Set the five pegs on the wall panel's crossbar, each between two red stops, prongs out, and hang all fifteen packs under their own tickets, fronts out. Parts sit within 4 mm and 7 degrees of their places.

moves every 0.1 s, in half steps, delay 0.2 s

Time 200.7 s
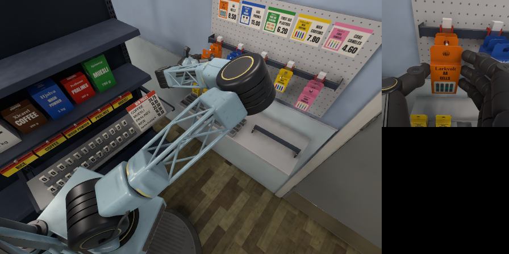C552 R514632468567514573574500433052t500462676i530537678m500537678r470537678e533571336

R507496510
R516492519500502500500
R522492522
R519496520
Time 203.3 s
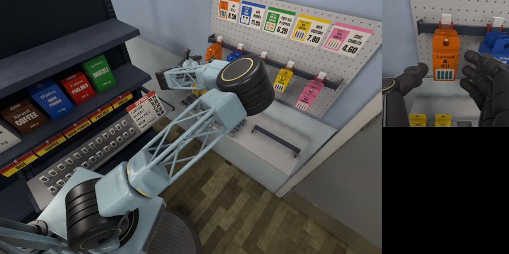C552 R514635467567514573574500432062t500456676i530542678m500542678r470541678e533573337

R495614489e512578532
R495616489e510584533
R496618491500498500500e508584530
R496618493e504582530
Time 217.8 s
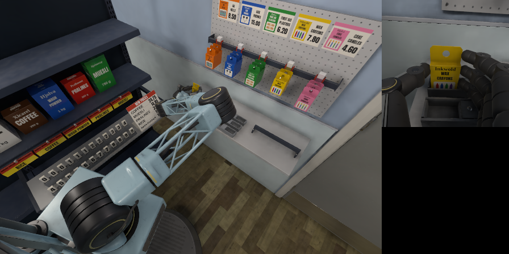C552 R500697483566514574574500433052t500461675i530536678m500537678r470537678e522620368

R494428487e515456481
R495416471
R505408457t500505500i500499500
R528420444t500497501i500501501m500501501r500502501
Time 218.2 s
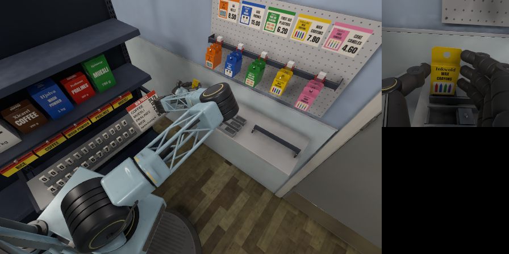C552 R499687482566515574574500433051t500462675i530535678m500537678r470535678e523613366

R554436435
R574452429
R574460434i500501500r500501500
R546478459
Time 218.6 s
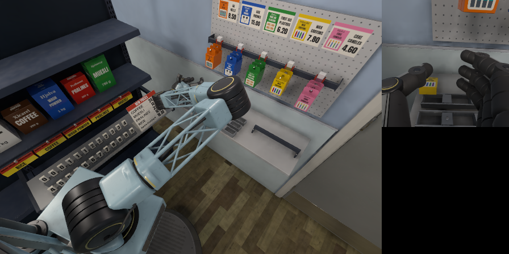C552 R504671472566515574574500433048t500464675i530535678m500535678r470535678e530599355

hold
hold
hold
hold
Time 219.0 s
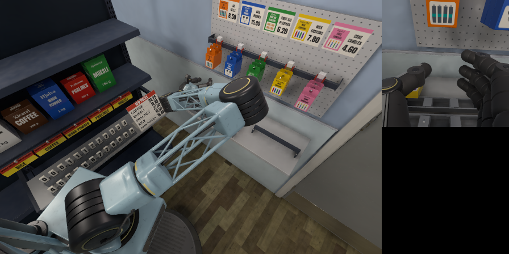C552 R513666463566515574575500433050t500462676i530536678m500536678r470536678e536592345

R493506508496500504500t500497500i500503500m500503500r500503500
R483512520491500509500t500493500i500506500m500507500r500507500
R473522536483500515500t500492500i500507500m500508500r500508500
R465530547477500521500
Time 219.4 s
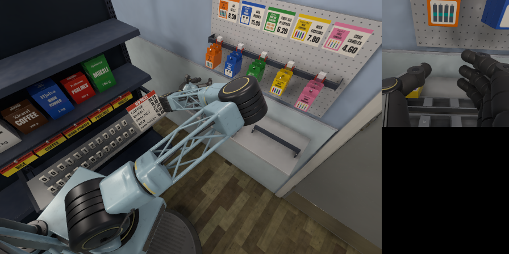C552 R513666463566516573574500433051t500462676i530537678m500536678r470536678e536592345

R462534555471500523500
R461536555471500526500
R468536556471500526500i500501500
R475534553471498526500e482516527
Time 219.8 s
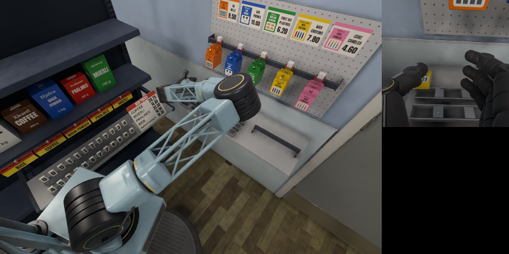C552 R507672472563534570574500433065t500455676i530543678m500543678r470543678e532593350

R488530547472498525500
R494528541473498527500
R500526536475498526500
R505522533474498524500
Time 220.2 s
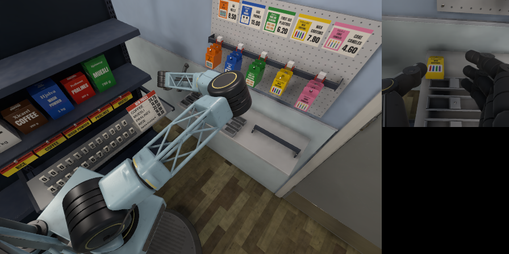C552 R502680483555557561574500433066t500454676i530544678m500544678r470544678e528596356

R511522530474498524500
R512522532474498524500
R513522531474498524500
R517522529476498523500
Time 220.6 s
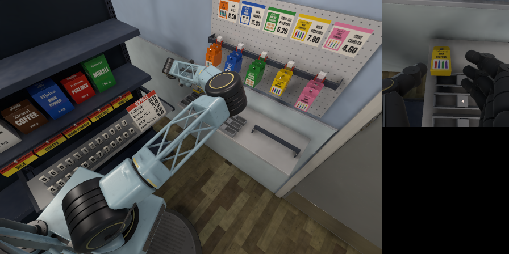C552 R502685489543576549574501433066t500454676i530544678m500544678r470544678e526599360

R516520528478498522500
R517520525479498521500
R513514521484498517500
R508512512488498513500
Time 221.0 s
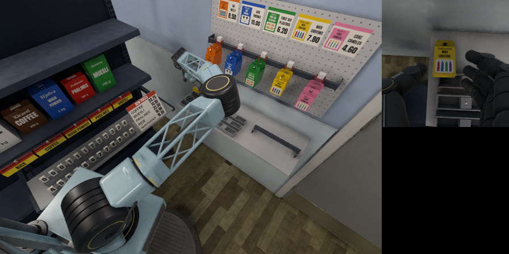C552 R505690495529589535575502434066t500454676i530544678m500544678r470544678e523605365

hold
hold
hold
hold
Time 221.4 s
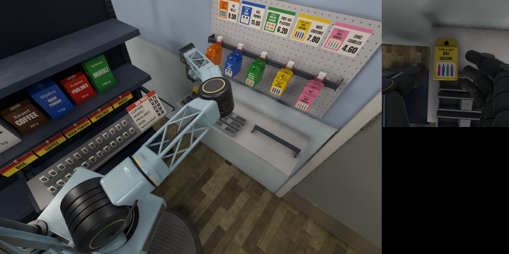C552 R507693498520594527575503434066t500454676i530544678m500544678r470544678e520610368

hold
R506512508
R512524514
R513536516
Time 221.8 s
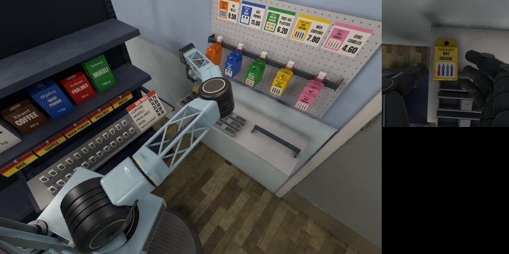C552 R507693498520594528576503435066t500454676i530544678m500544678r470544678e520610368

R512534514
R509532509e495526507
R507530505e499526503
R504526503
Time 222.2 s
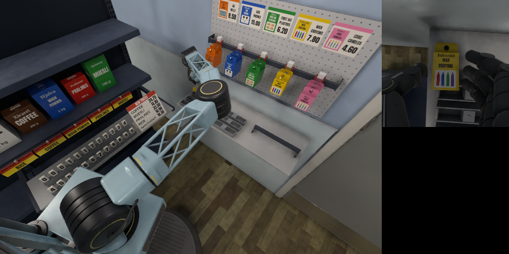C552 R509699501520594528576503435066t500454676i530544678m500544678r470544678e519614370

R503520501
R500514500
R500506500
hold
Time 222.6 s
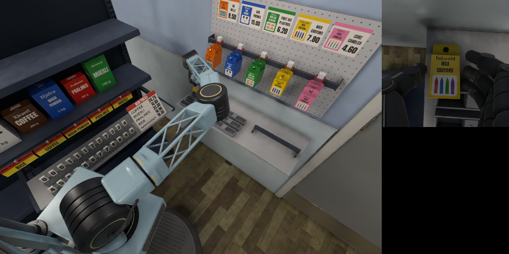C552 R510704501520594528576503435066t500454676i530544678m500544678r470544678e518618371

Rt500502500i500498500m500498500r500498500
Rt500505500i500495500m500495500r500495500
hold
Rt500505500i500495500m500495500r500495500
R500500500t500505500i500496500m500496500r500496500
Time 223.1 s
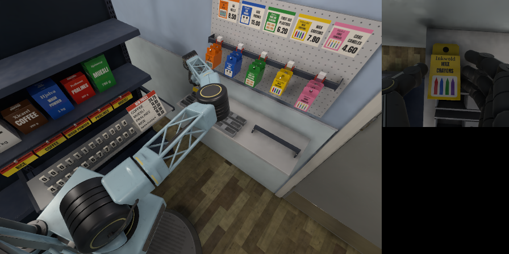C552 R510705502520594528576503435062t500456676i530541678m500541678r470541678e518619371

Rt500503500i500498500m500498500r500498500
Rt500501500i500498500r500498500
Rt500502500m500499500
Rt500505499i500497499m500497499r500497499
Rt500508498i500496499m500496499r500495499
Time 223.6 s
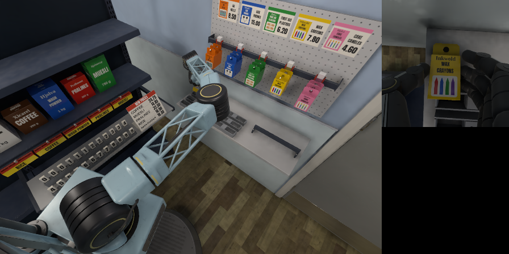C552 R510705502520594528576503435054t500460676i530537678m500538678r470538678e518619371

Rm500496499
Rt500507499i500497500m500495500
Rt500506499
Rt500504499i500499500
Rt500503500i500501500m500497499r500497500
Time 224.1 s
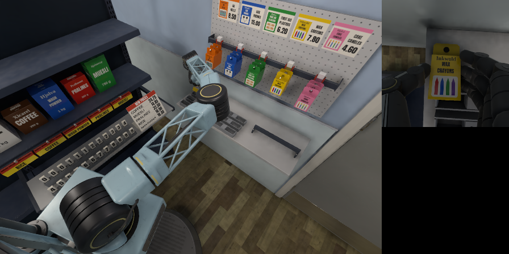C552 R510705502520594528576503435051t500462675i530533678m500537678r470537678e518619371

Rt500502500i500502500
R499490498t500501500m500498499r500498499
R495474494i500502500r500498500
R488458486m500498500
R480452474t500504500i500500501m500497500r500497500
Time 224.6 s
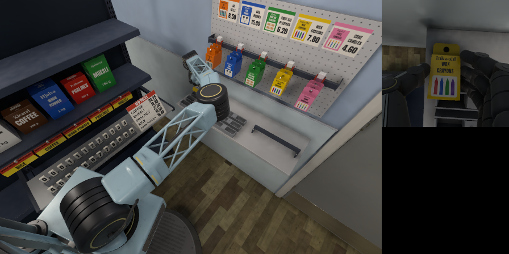C552 R510704501520594528576503435053t500461676i530534678m500537678r470537678e518619371

R474450457t500505499i500499500
R470444444
R473446433504500498500
R484452432507500492500t500503500e542450445
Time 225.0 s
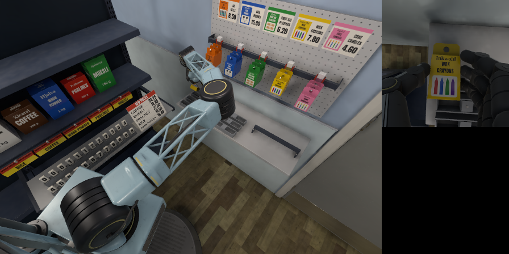C552 R505694495520594528575503434052t500461676i530534678m500537678r470537678e522611367

R497458432515502486500t500502500i500501500
R508460431521502479500m500498499r500498499
R516460425526502476500
R520460420527502473500t500502500m500498500e536442428
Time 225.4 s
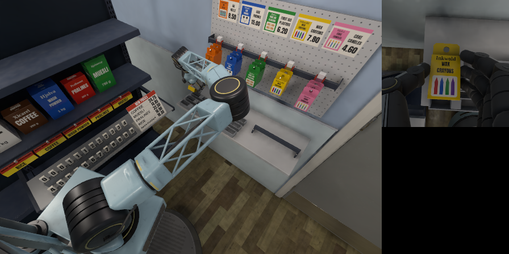C552 R503685482528589535575503434053t500461676i530534678m500537678r470537678e530601356

R524462419529502472500r500498500e534452429
R527462419529502472500t500504499i500499500m500497500r500497500e529458434
R532462421529502472500e528462435
R539462422527502473500e528472435
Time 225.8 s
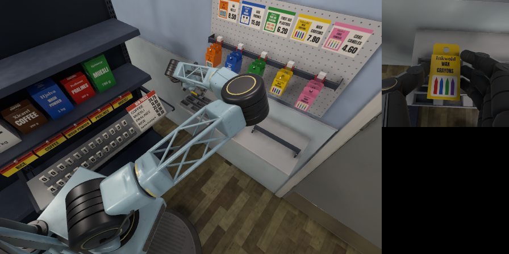C552 R507677466544574551575501434053t500461676i530534678m500537678r470537678e537589342

R544466427527502473500t500503499
R547468429529502474500i500501500m500498499r500498499
R550470435531502473500t500502500r500498500
R557470436531502473500e528506444
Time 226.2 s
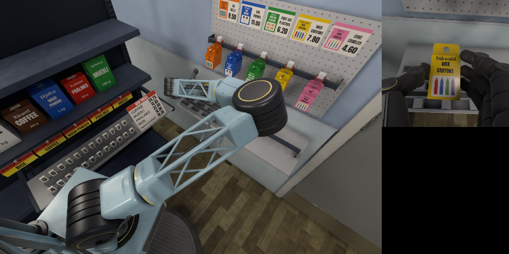C552 R515669451556554563575500433052t500461676i530534678m500537678r470537678e542583329

R563470437529502472500t500503500m500497500e529510441
R567472437529502472500t500504499i500499500r500497499
R570472438530500471500
R570472438531500473500
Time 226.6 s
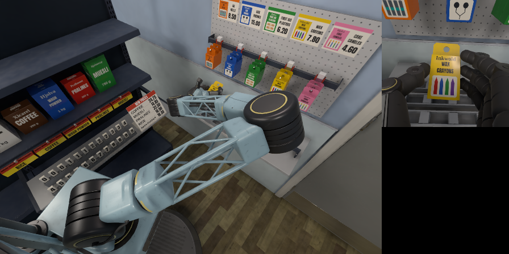C552 R526662438564529571575500433053t500461676i530535678m500537678r470537679e547583316

R571472440531502473500
R571474444531502473500t500503500r500498500
R573476445530502471500i500501500
R580474442530502471500t500502500e521530445
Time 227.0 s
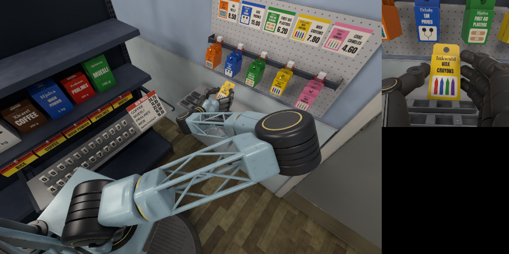C552 R539655425566501575575501434052t500461676i530534678m500537678r470537678e552585304

R586472439530500471500
R590470439531500473500m500498499
R593470440531500473500
R593472444531502473500
